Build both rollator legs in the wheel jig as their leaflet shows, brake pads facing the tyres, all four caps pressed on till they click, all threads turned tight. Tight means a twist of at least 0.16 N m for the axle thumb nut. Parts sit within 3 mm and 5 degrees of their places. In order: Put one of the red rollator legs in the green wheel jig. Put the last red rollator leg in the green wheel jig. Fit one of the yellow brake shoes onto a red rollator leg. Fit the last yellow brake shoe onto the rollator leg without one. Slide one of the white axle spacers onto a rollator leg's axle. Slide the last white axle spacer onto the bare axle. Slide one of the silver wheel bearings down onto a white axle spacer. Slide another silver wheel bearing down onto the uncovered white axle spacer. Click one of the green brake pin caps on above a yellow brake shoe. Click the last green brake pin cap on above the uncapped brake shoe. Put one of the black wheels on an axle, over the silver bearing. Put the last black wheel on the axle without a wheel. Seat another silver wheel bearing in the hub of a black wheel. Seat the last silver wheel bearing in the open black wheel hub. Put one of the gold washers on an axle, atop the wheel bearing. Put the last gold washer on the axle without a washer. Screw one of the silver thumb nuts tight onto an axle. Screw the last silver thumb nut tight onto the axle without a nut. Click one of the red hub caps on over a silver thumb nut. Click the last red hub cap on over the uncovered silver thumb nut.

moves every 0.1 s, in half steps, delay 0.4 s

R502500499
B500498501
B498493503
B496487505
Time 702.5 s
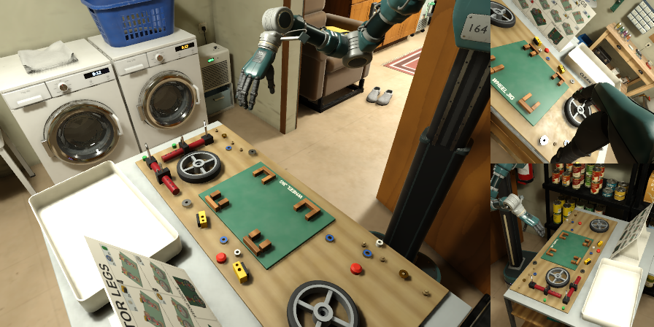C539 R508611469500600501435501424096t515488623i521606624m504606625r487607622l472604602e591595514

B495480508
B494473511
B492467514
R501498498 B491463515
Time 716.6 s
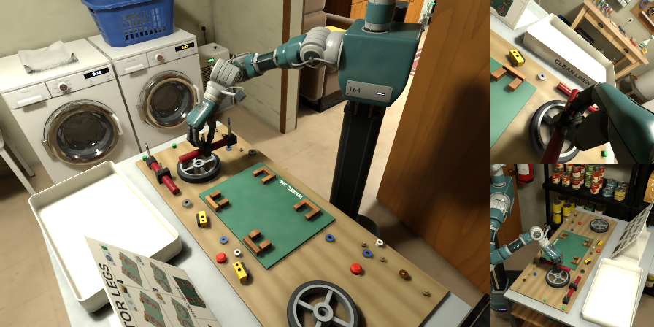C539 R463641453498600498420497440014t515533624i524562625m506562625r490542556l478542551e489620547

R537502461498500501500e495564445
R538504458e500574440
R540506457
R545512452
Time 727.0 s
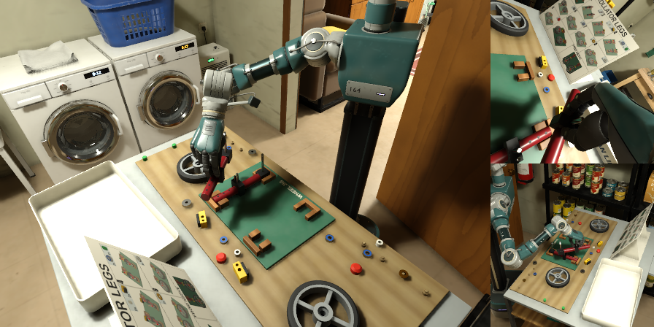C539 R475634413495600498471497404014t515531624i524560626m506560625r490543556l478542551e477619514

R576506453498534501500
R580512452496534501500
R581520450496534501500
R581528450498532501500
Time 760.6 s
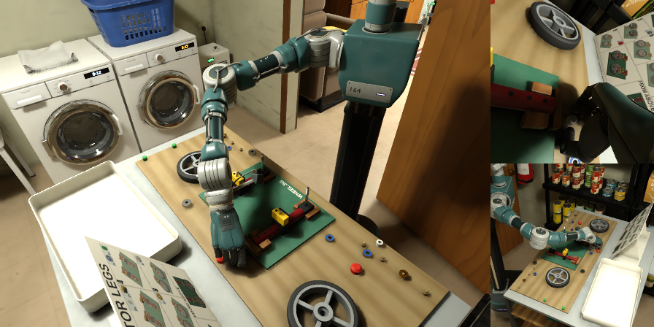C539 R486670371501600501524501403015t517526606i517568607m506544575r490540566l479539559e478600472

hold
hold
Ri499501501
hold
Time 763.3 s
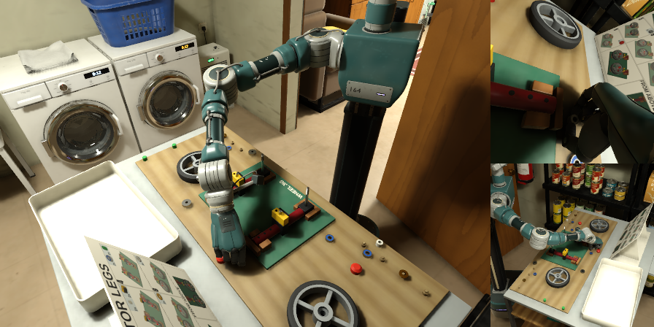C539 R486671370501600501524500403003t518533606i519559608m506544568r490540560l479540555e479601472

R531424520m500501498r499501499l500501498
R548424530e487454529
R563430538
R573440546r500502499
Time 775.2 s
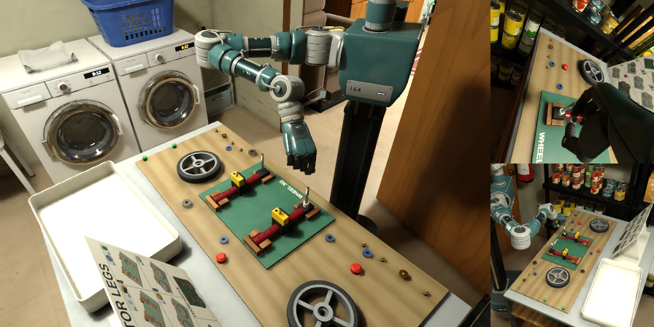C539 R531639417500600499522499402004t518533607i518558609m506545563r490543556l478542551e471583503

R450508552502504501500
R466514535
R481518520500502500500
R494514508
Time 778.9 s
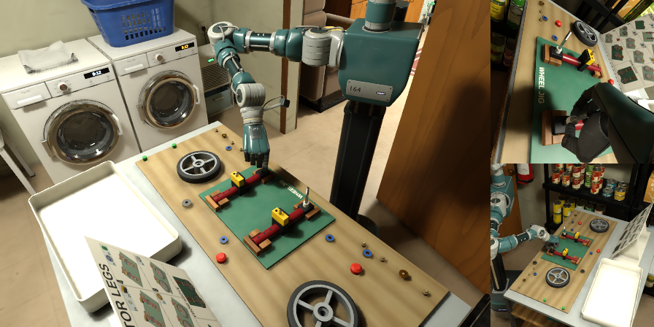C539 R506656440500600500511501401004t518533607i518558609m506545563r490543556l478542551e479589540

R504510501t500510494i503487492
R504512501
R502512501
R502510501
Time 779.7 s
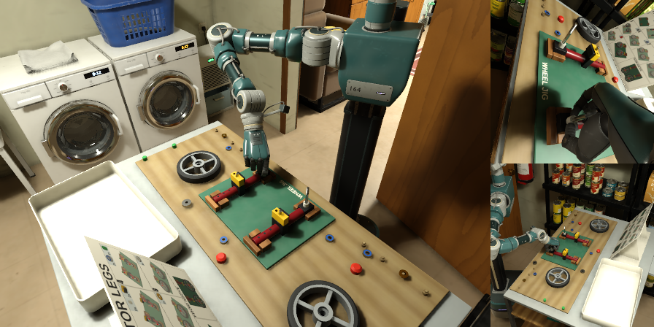C539 R506661440500600501511501401004t518533607i518558609m506545563r490543556l478542551e478590539

R502500501t500508496i502490495
Rt500503499i501496499
R502498501t500499500i500501500
R502494501t500498500
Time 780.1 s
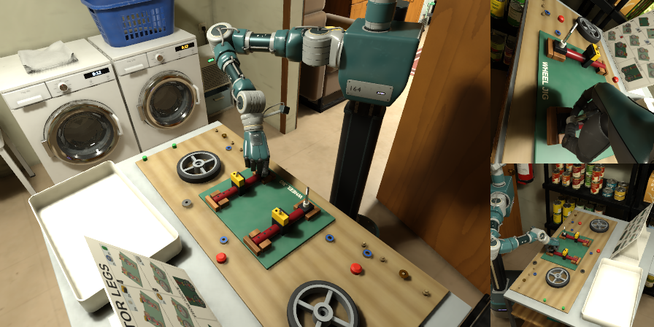C539 R506662440500600500511500401004t518533607i518558608m506545563r490543556l478542551e478590539

R504482501t500497500i499502500
R504468499t500497500i499502500
R504446499t500494501i499507499m500499502r500499501l500499501
R506426498t499491500i499512499m500499505r500499502
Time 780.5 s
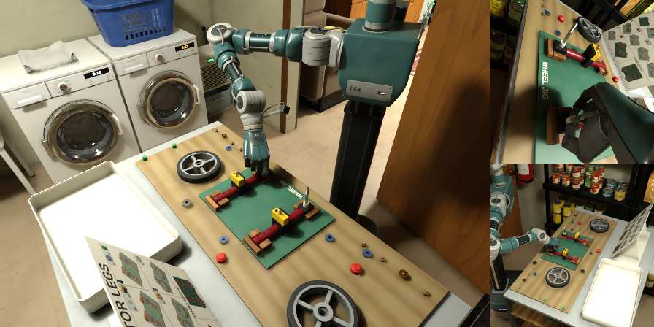C539 R506661440500600501511501401005t518532607i519559609m506545563r490543556l478542551e478590539

R513416486500504500500t499490499i499513499m500500506r500498506l501498505
R524420468500508500500t499494499m500500506r500499504l501499504
R542442442502516499500m500500506r500497504l501498504
R555468422502522499500m500499505r500499505l501498503
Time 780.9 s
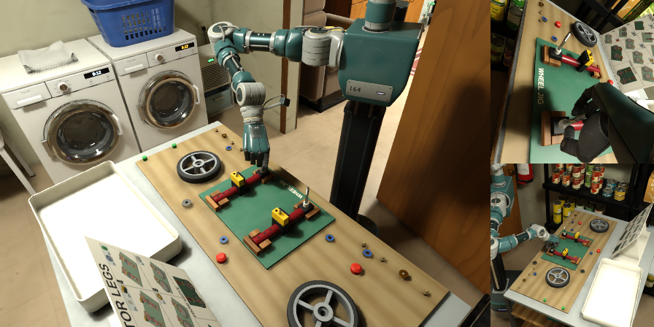C539 R506653440499600500511500401012t518527607i518563608m506545564r490543556l478541551e479589540

R562486410500528500500e470466357
R563496407498530501500l500500502
R562502410499534502500m500500501
R565510413500536500500r500500501
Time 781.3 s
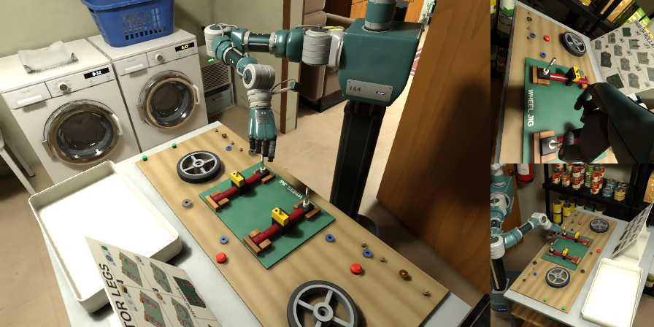C539 R512638431500600501502501400025t517519606i517575608m506544571r490540562l479539556e476587533

R563518414500536500500l500501501
R563524414498536501500
R561532416498534501500e553510364
R558540419498532501500
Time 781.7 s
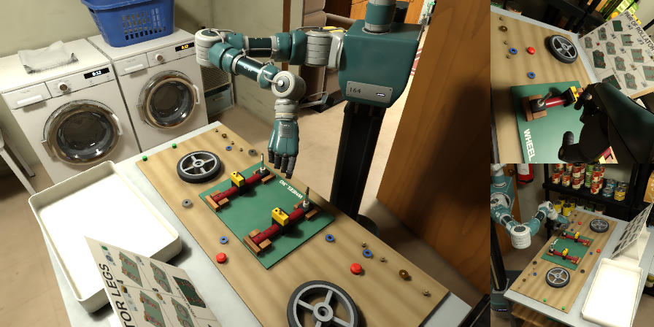C539 R525638412499600501479501402025t517519606i517575608m506544574r490540565l479538558e472582499

R552554427498530501500
R547564437500528500500
R534570453500522500500
R523568471498514501500e537540461
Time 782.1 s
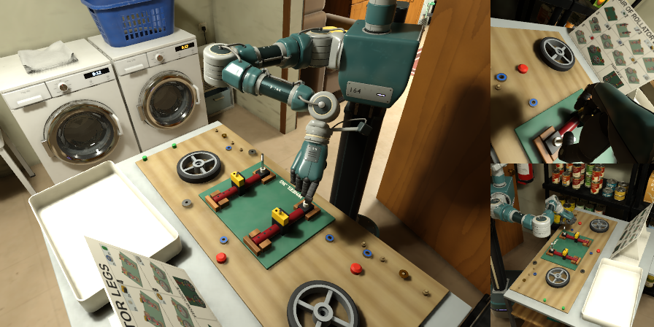C539 R537644393500600501455501411025t517519606i517575608m506544574r490540566l479539559e480583467

R511558488498508501500
R505542496
R502524501
hold
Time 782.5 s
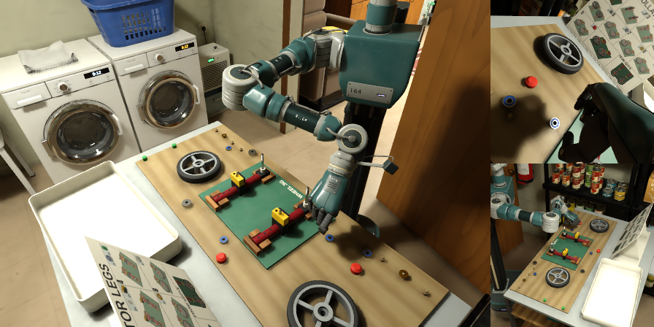C539 R546658381500600501440501420025t517519606i517575608m506544574r490540566l479539559e493591448

hold
hold
R502510499t500504500i500495500
R502520499
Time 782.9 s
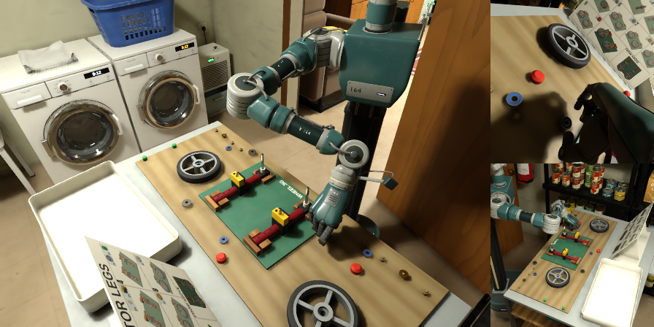C539 R547666380500600501438501422025t517519606i517575608m506544574r490540566l479539559e496596446

R502524501i500495500
R502520501t500502500i500495500
R502514501i500495500
R502508501t501503500i501495500
Rt501503500i501495500
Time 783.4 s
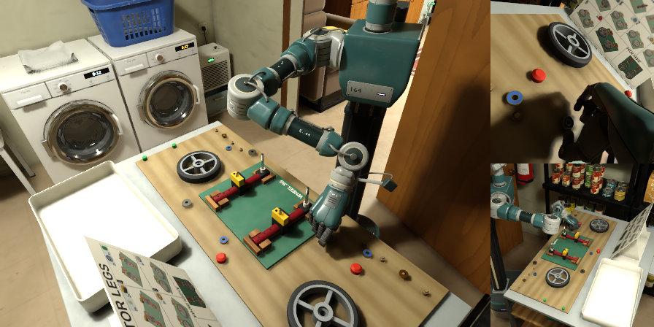C539 R547668380500600501438501422021t517522606i517571608m506544574r490540566l479539559e496598446

Rt501504500i501495500
R502502501t500504500i500495500
Rt500504500i500495500
Rt500501500i499500500
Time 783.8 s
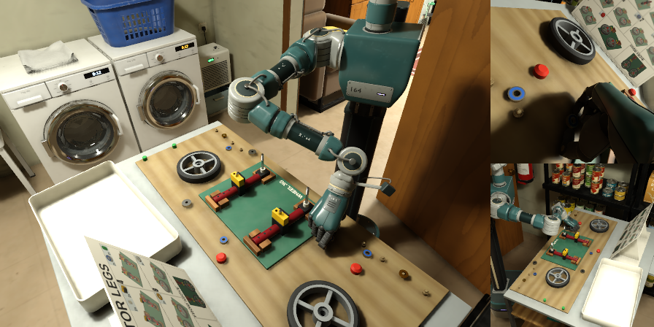C539 R547671380500600500438500422015t517524606i517566608m506544574r490540566l479539559e496600446

Rt500503498i501496498m500500499r500500499
Rt501508496i502492496m500500497r500500497l500500497
Rt501511495i502489494l501500497
Rm500500497r500500497
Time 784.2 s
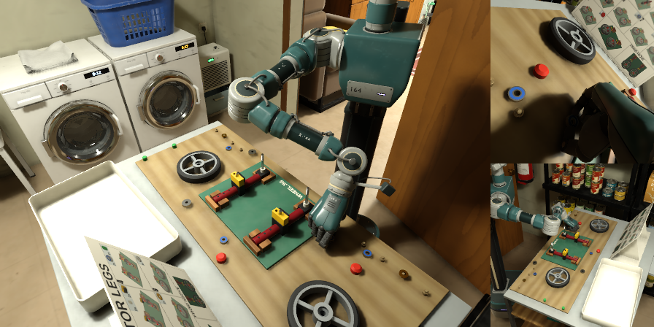C539 R547671380500600500438500422009t517528607i518561608m506544574r490540566l479539559e496600446

Rt500511495i502487494m500500497r500500497l501501498
R502500499m500500497l501501498
R502486499m500500497r500500497l500500498
R502468501t500511494m500500497r500500497l500500498e498476499
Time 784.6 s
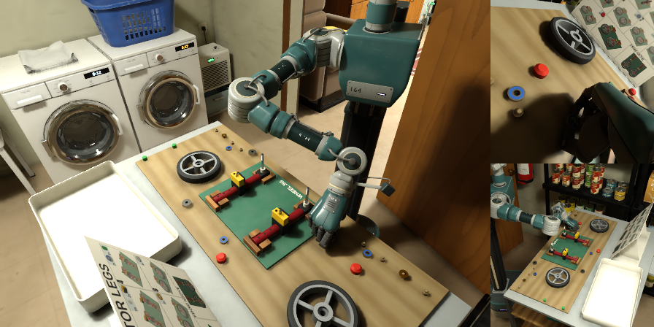C539 R547671380500600500438500422007t518530606i518561607m506544571r490540563l479539557e496600446

R501442504
R498424509m500500497r500501497l500501498
R491410521
R483404536
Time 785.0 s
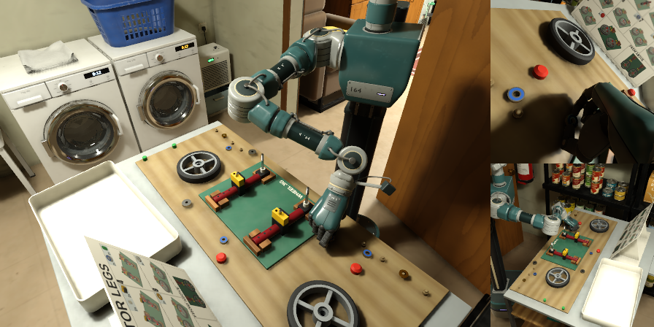C539 R547669380500600501438501422007t518530607i518561608m506544568r490540560l479540554e496600446

R474410553i503486492m500501498r499501499l500501499e465444545
R467426568
R462454573
R463478569r500502499
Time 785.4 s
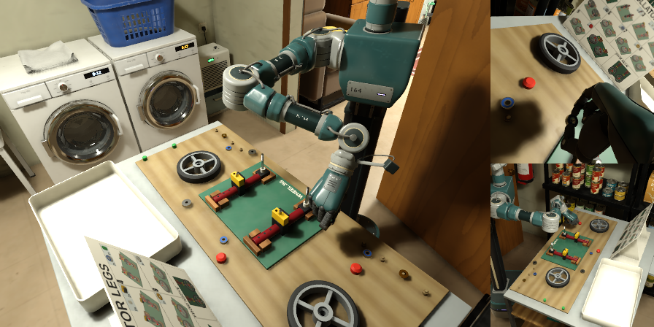C539 R545653383500600500438500422007t518530607i518561608m506544565r490541557l479541552e493591448

R475504551
R487518529
R497518511
hold
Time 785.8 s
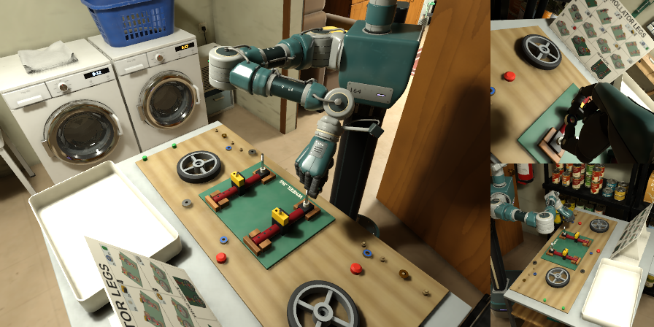C539 R537640397500600500438500422007t518531607i522561609m506545563r490541557l478542551e484582460

hold
hold
R502500501
R501502504
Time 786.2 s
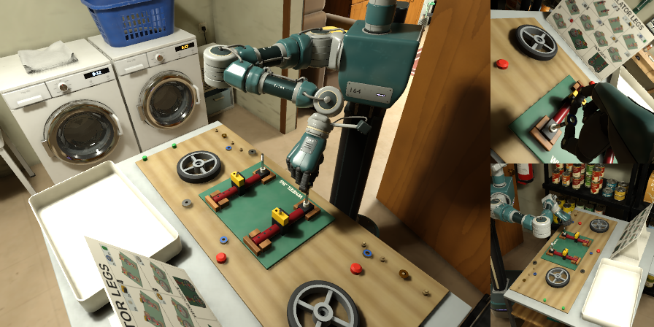C539 R534642402500600500438500422007t518531607i522561609m506545563r490543556l478542551e480584467

R501504504t502510495
R502508501
R502510501
R502510501
R502510501
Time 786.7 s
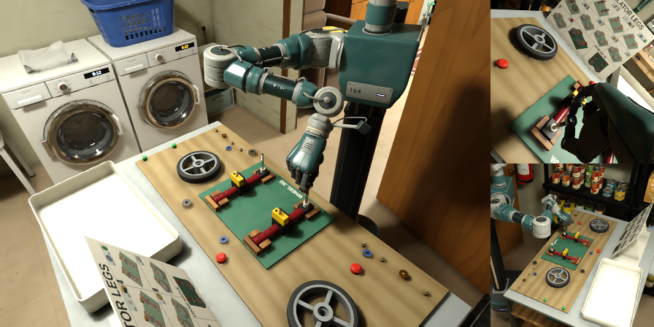C539 R534642402500600501438500422007t518531607i522561609m506545563r490543556l478542551e480584467

R502512501e500498500
R504512501e498500501
R504510501
R502512501
